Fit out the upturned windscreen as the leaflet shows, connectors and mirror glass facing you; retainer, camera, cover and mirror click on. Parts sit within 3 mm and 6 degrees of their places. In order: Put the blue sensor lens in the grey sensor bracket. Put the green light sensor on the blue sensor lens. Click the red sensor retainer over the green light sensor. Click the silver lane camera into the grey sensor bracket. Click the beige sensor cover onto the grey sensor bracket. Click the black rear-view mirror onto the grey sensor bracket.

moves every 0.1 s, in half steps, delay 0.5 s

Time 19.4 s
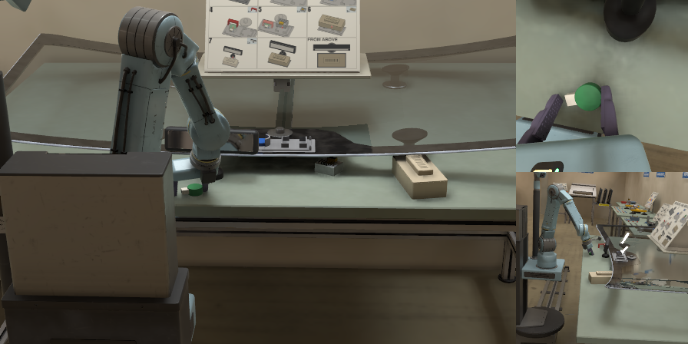C522 R462695704488589544596500528062e447587633

hold
hold
hold
hold
hold
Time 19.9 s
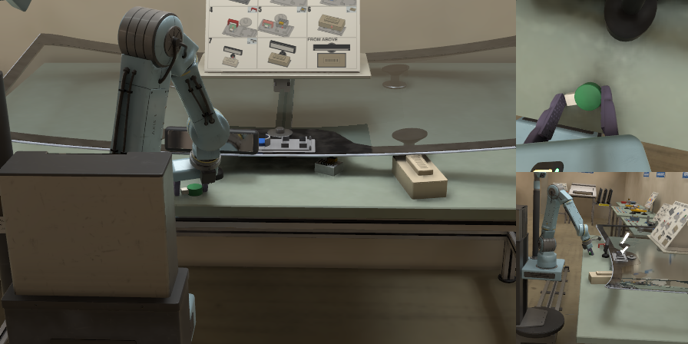C522 R462695703488589544596500528055e447587633

R500486500
R500470500
R498448499
R500428500
R501416498
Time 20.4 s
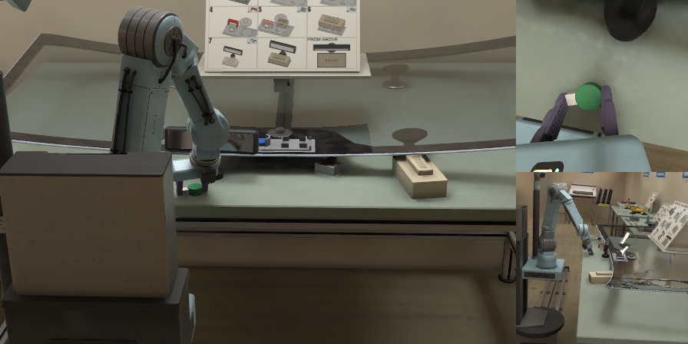C522 R462695703488589544596500528049e447587633

R503416502497498501500
R512416515498490499500
R521424530500480500500
R531436541500470500500
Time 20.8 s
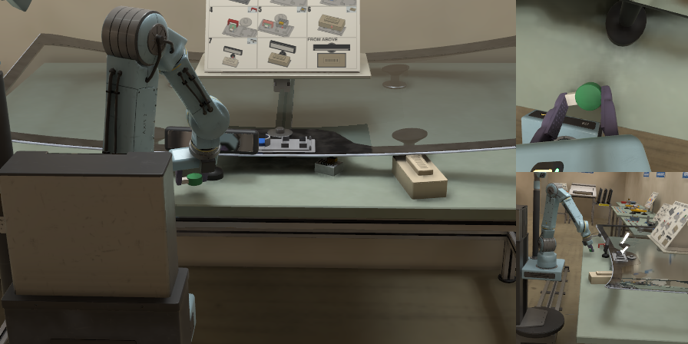C522 R462686703487589544596500528049e440585630

R536448547500464500500
R540458549500464500500
R539466551500464500500e590514529
R539474551500462500500
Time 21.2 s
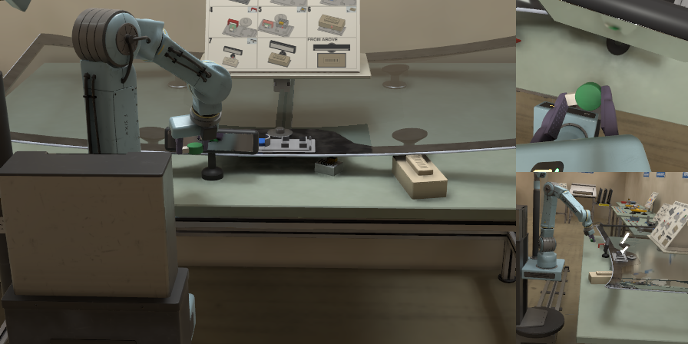C522 R463667706485589543594499533049e428585624

R541480547500462500500
R535488549500464500500
R535496549500464500500
R540504549500464500500
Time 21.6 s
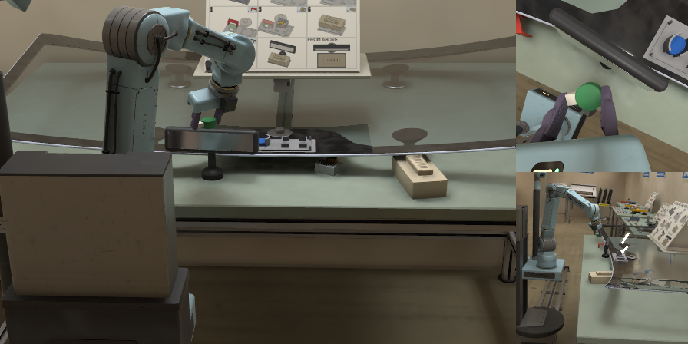C522 R470657715476589538584500554049e441586629

R540510549500464500500
R536514547500464500500
R538520548500464500500
R539526546500464500500
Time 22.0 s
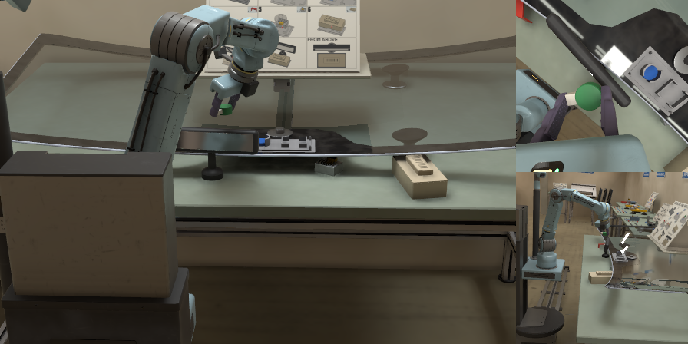C522 R479653727465589528563500578049e461591638

R539534546500464500500
R534542543500468500500
R529548537500474500500
R519554522500484500500
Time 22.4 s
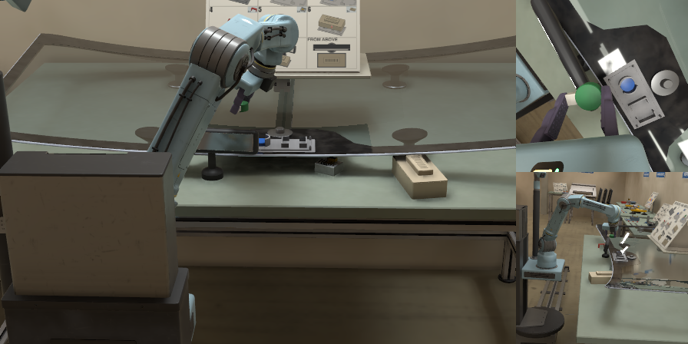C522 R487655738458589517538500592049e477601651

R510558511500492500500e521528511
R502544501e515514498
R500526500
R500510500
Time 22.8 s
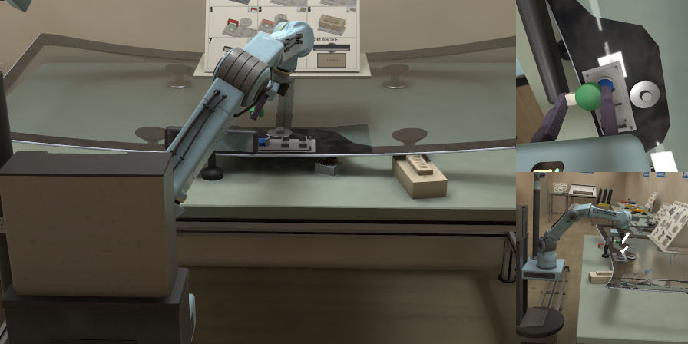C522 R495663748455589505513500599049e487616667

hold
hold
hold
hold
